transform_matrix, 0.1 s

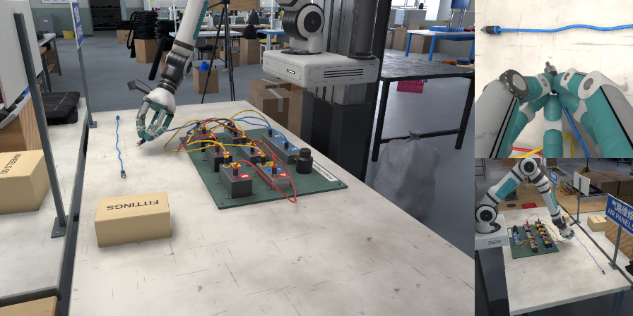R 642 116 64, 52 37 -77, -62 -45 -64, 9, tips 0 -12 147, 11 -3 147, 8 11 148, -9 10 148, -11 -4 147. Base. Camera 738 1217 437, -31 -87 -39, -94 34 0
matrix: 0.582 -0.624 0.521 0.642 -0.813 -0.447 0.373 0.116 0.000 -0.641 -0.767 0.064; gripper: 0.009; thumb: 0.000 -0.012 0.147; index: 0.011 -0.003 0.147; middle: 0.008 0.011 0.148; ring: -0.009 0.010 0.148; little: -0.011 -0.004 0.147
base: 0.000 0.000 0.000

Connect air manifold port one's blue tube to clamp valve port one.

matrix: 0.586 -0.623 0.518 0.642 -0.810 -0.453 0.372 0.115 0.003 -0.638 -0.770 0.067; gripper: 0.000; thumb: 0.000 -0.010 0.147; index: 0.009 -0.003 0.146; middle: 0.005 0.008 0.146; ring: -0.005 0.008 0.146; little: -0.010 -0.004 0.147
